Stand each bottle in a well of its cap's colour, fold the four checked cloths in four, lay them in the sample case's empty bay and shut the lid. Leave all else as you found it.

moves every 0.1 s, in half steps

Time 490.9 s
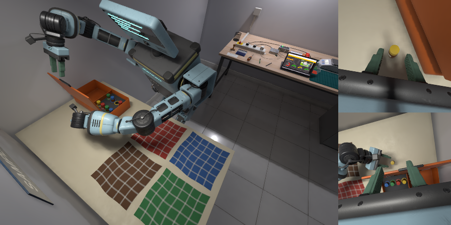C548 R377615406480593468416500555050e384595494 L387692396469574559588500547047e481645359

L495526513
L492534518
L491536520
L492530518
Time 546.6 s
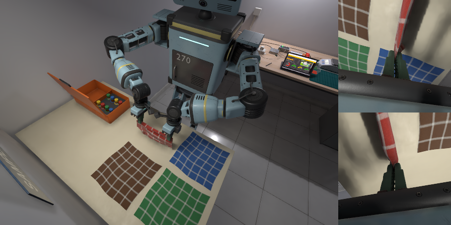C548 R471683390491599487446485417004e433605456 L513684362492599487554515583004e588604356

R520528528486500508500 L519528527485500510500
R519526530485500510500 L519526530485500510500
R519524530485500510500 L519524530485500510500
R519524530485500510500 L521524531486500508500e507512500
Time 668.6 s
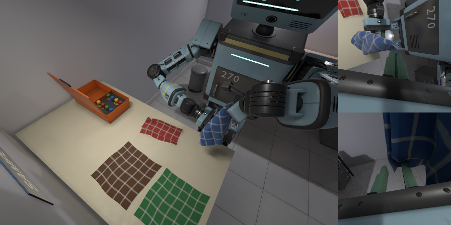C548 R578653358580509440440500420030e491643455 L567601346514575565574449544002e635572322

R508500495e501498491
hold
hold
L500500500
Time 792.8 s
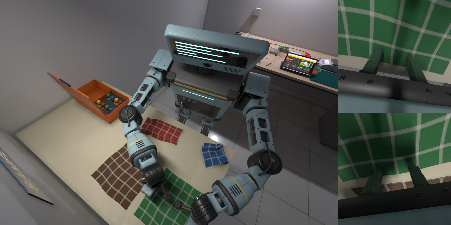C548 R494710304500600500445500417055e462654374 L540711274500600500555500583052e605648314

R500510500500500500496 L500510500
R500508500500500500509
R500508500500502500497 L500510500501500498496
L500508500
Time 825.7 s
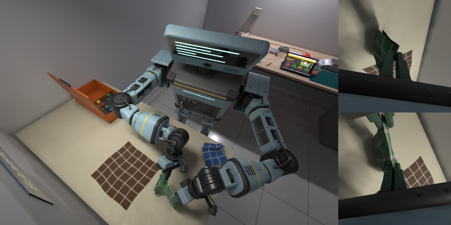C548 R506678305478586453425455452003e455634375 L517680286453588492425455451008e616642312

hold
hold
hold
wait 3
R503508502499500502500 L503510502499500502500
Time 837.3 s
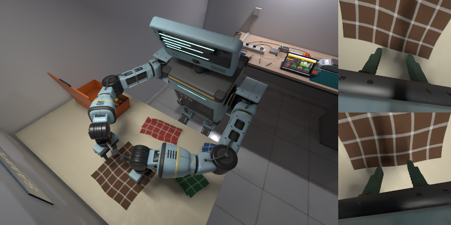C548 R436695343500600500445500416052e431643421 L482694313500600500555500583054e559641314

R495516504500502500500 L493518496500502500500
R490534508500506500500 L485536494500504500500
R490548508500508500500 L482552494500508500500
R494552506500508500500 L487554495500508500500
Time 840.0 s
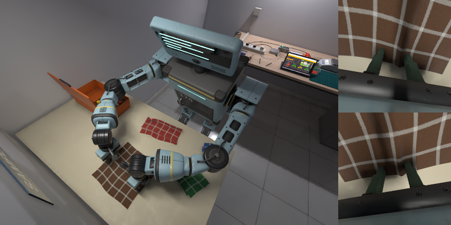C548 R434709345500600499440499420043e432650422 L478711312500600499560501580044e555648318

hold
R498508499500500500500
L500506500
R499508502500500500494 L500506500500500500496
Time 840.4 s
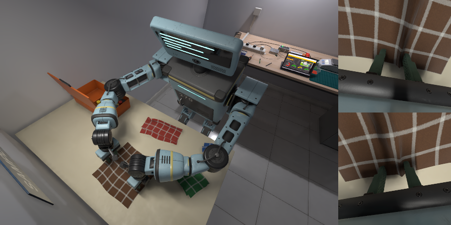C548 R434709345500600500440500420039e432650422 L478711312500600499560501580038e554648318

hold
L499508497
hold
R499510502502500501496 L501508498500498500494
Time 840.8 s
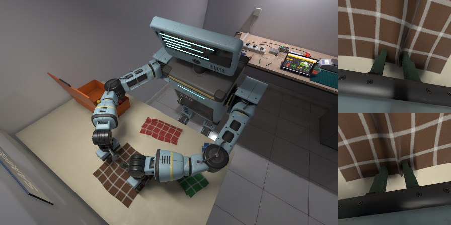C548 R434709345500600499440499420033e432650422 L478711312500600500560500580034e554648318

hold
hold
R497508501501500498500
R497508501501500498494 L501508498500500500496
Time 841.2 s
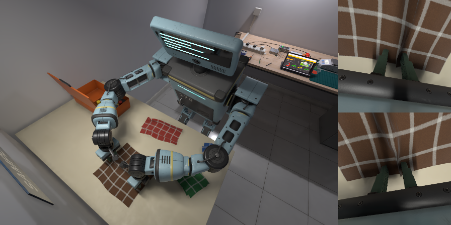C548 R434709345500600500441500420029e432650422 L478711312500600499560501580028e555648318

hold
hold
hold
R500510500500500500496 L499508497501500498494
hold
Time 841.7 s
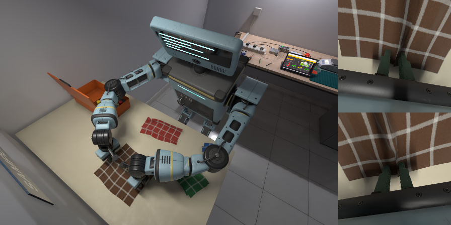C548 R434709345500600499441500420019e432650422 L478711312500600500560500580018e554648318

R499508502
hold
R499510502502502501494 L500506500500500500496
hold
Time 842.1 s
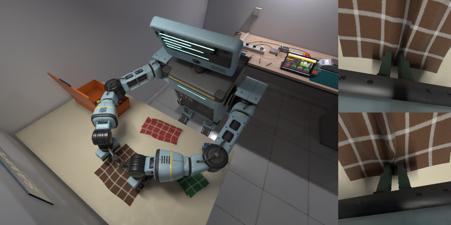C548 R434709345500600499440499420014e432650422 L478711312500600500560500580015e554648318

R499508502 L501508498
hold
R499508502501500498493 L501508498500500500493
R499510502501500498493 L501508498500500500493
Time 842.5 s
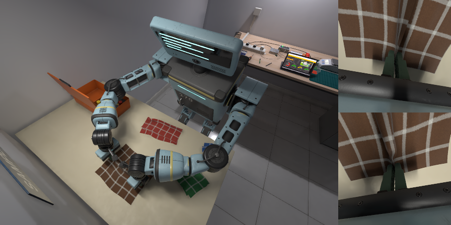C548 R434709345500600499440500420004e432650422 L478711312500600499560501580005e554648318

L503508499501500498495
hold
R499508502 L501508498
hold
hold
R499510502
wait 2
R499508502 L501506498500500500500
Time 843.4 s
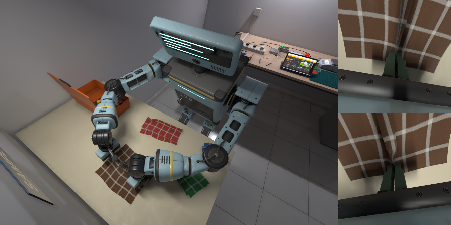C548 R434709345500600499440500420004e432650422 L478711312500600500560500580003e554648318

L501508498
hold
R499510502
hold
hold
hold
hold
R499508502
hold
hold
R499510502
hold
hold
R499508502
hold
R499510502
hold
L501506498
R499508502
L501508498
hold
R499510502
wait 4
R499508502
hold
hold
R499510502
hold
hold
R499508502
hold
R499510502
hold
hold
R499508502
hold
R499510502
hold
hold
hold
R499498502 L501496498
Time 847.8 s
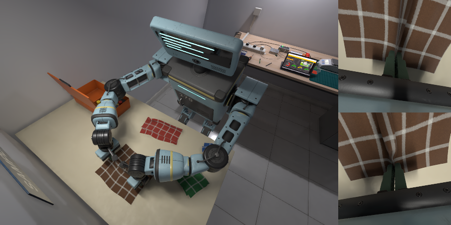C548 R434709345500600499440500420004e432650422 L478711312500600500560500580003e554648318

R499486502 L500484500
R500468500502500501495 L498466499
R503454499 L500454500501498498500
R504448498 L500448500
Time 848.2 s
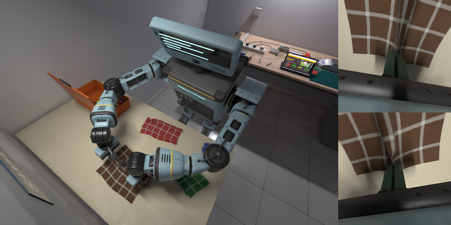C548 R434703345500600500440500420003e432648422 L478704312500600500560500580003e554645317

R501448498 L499448502
R501446498 L500446500
R501446498 L503446499
R501446498 L501446498
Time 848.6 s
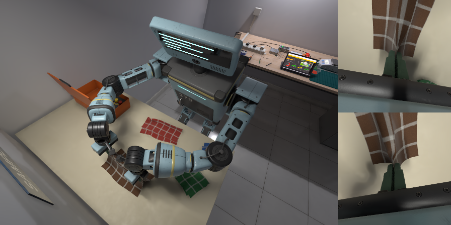C548 R435692344500600500440500420003e431643421 L478692312501600500559500581003e555639316

R504446498500498500500 L503448499
R507448492500494500500e502468489 L508448498500496500500
R513454487500490500500 L516452493500490500500
R523464476500488500500 L529462487500488500500
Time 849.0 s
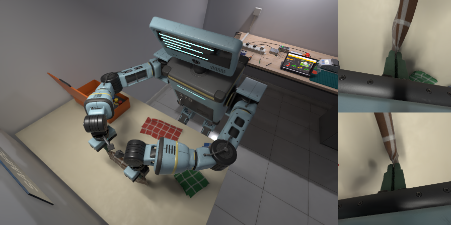C548 R436680343500600500444500417003e431637419 L480681311500600500556500583003e556634315

R529474466500488500500 L540474484500488500500
R534484462500490500500 L546482481500488500500
R534488462500490500500 L546488481500490500500
R528492468500492500500 L541492485501492498500
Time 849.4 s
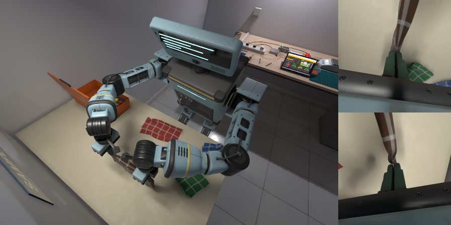C548 R443676335500600500451500413003e437634411 L489677307500600500549500587003e565632309

R522496474500494500500 L532496489501492498500
R517498480500494500500 L524498491500494500500
R512500484 L517500494500496500500
L511500497
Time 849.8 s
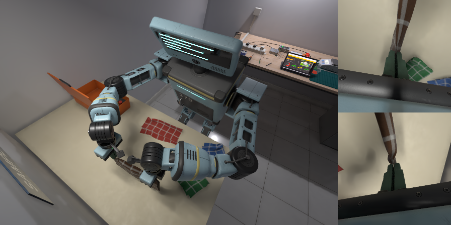C548 R447675331500600501454501411003e441633406 L495676305500600500546500589003e571632307

hold
R499500502
hold
R500500500500498500500
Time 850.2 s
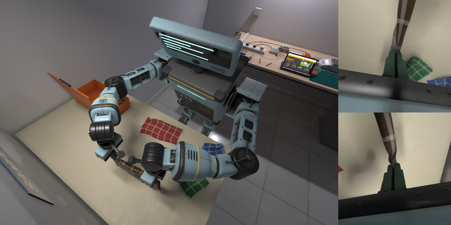C548 R447675330500600501454500411003e441633406 L495676305500600500545500589003e571632307

hold
hold
hold
hold
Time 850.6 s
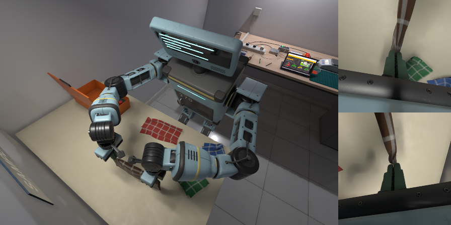C548 R447675330500600501455500411003e441633406 L495676305500600500545500589003e571632307

hold
hold
hold
R502508504 L501508503
R505518508 L503518506
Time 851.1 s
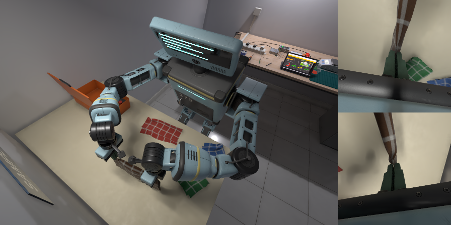C548 R448676331500600500455500411003e440634406 L496677306500600500545500589003e571633307

R506530513496500502500 L507528511496500502500
R507536516490500506500 L508534514490500506500
R508536518482500508500e467524548 L508538518482500510500
R511536520477500512500e465520556 L510536522477500512500
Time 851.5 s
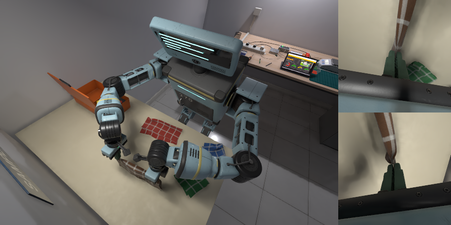C548 R449684334494599490454489412003e436639413 L497684309495599490545511588003e575636305

R514532524477498512500 L513530526477500512500
R516530528481498509500 L516530528480500511500
R515528530482500508500 L515526530482498510500
R516526532482500508500 L515526530483498509500
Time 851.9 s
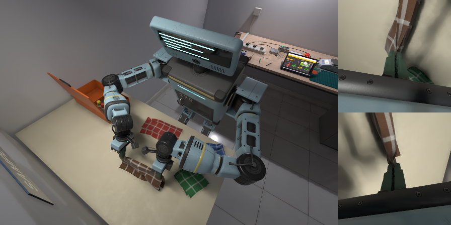C548 R453690340487596475456472415003e430643423 L501691315487596475543528586003e580639304

R516526532483500509500 L514526531483500509500
R517526531483500509500 L516526532483500509500
R517526531484500507500 L517524531483500509500
R517524533484498507500 L517524531484500507500
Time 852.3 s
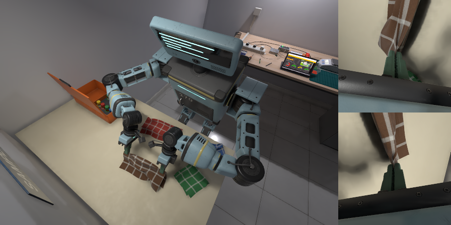C548 R456696347481591464458459419003e427648432 L504696322481591464541541581003e581642304

R517522533484498507500 L517524533484500507500
R517522533484500507500 L516522535484500507500
R516520535486500508500 L517520533484500507500
R518520536486500508500 L517520533487500506500
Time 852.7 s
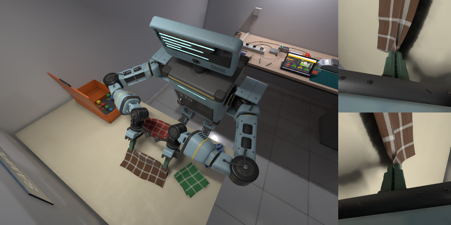C548 R460700355476585454461448424003e425653440 L508701330476585454539552576003e579646305

R518518536487500506500 L518518536487500506500
R517514533490500506500e497512524 L518516536490500506500e475500506
R515512530492500505500e498508520 L515512530491500504500e471482506
R514510524494500503500 L512508523492500502500e471478506
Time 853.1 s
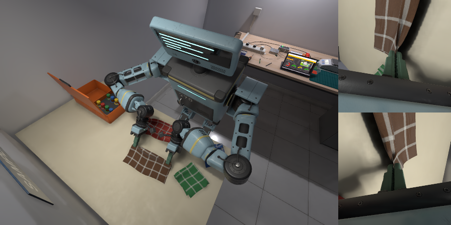C548 R464703362473581448464441428003e425656446 L511704337473581447537559572003e574647307

R509508519494500503500 L509506519494500503500e475482506
R506504513 L507506516e484490504
R503502506 Le492492502
L502502501
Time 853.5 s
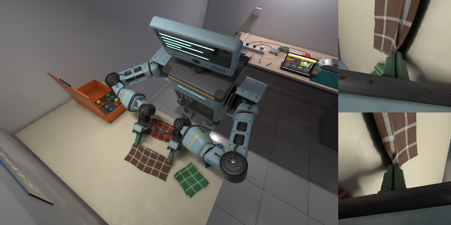C548 R465704364472579446464439429003e425657448 L513705339472579446536561570003e571644308

hold
hold
hold
R500500500500500500526 L500500500499500502525
hold
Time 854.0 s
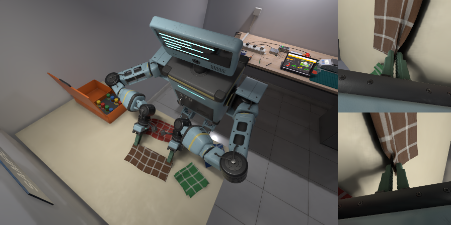C548 R465705364472579446464439429017e425657448 L513705339472579446536561570014e571644308

hold
hold
R502496504 L502496504501500498500
R506486510504500498500 L506486513505500496500e492474498
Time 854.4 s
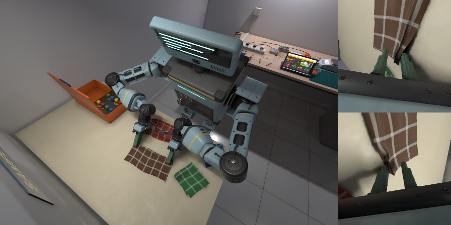C548 R465704365472580446464440429029e425657448 L513704340473580446536560571028e571644308

R509472519510500494504 L509472519511500493505e489452498
R511460525517502491500 L512458523519498491500e503458495
R512456523520506489507 L510452518525492489508e514470492
R507462511518516485500 L503454499524484491500
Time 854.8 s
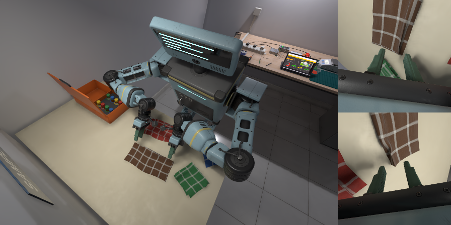C548 R468696370477587457457451424040e424652446 L515695344480588458537547580041e571636307

R503470502514524485507 L492458482524478491508
R504476498511528486500 L483464469524474491500
R504478498511530486507 L481472466521474492505
R504482498511530486500 L481482466518472492500
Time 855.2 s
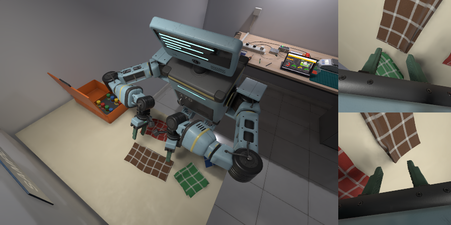C548 R468690369480593470437464431054e425650440 L512688338493595470522530593054e575633305

R506486497508528486500 L482488471516470496500
R509490496504528489500 L480492474514468496500
R510494494502530489500e508498479 L478494478509468496500
R514494492500532488500 L474496480508468498500
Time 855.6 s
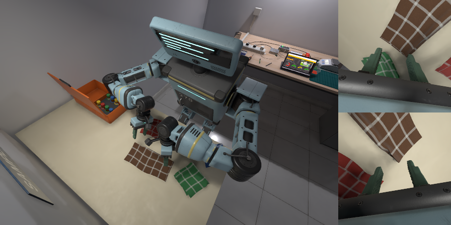C548 R470688368483596477420473446054e426650435 L507686332502598479500521598054e573633306

R515494490499532490500 L473496482508466498500
R519496491499532490500e508490475 L472496484509466496500
R520496489499532490500e505480475 L471496485509468496500
R520496486499530490500e508490475 L472498488510468499500
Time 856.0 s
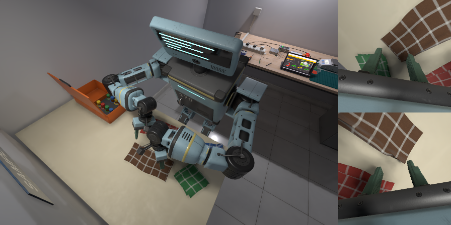C548 R475687366485597480408479468054e428648430 L501686329509599488476514596054e568633308

R521498487499530490500e511498474 L474498489510466499500
R521498487499532490500e510488476 L473498491509466496500
R521498487499532490500e509484477 L471500494508468498500
R520500486496532491500e509494480 L472502497508468498500
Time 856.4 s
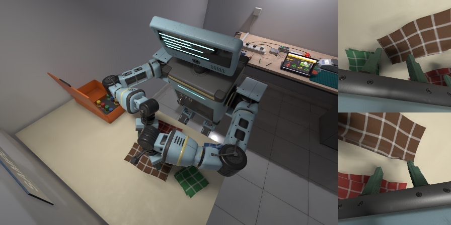C548 R479687363488598483401486491054e430646425 L495685327512599497452508588054e563634310

R521502484492530493500 L473504498507466500500
R519502483491530495500 L471502502507466500500
R520502482492532493500 L468504502507466500500
R518504481492532493500 L465506505507466500500
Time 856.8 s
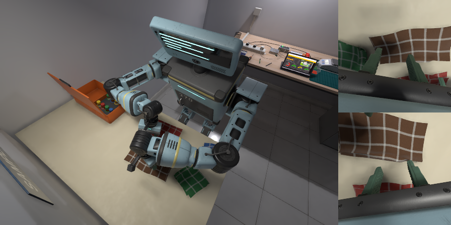C548 R483687360488597481401491512054e432648421 L489686327513599505434505575054e558636313

R518506481491530495500 L465508508507466500500
R518506481491530495500 L467510509507468500500
R518506481491528495500 L469510510507470500500
R517506482493524496500 L472508509504474500500
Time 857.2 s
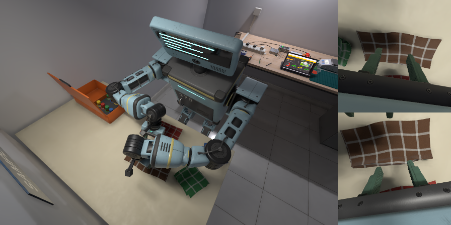C548 R487689355487597477407497537054e436651416 L481688329511598514416501554054e553638317

R513504487495518497500 L477506507504480500500
R509504489495514497500 L484504507503484499500
R507502492497510498500 L490504506502490501500
L494502503502496501500
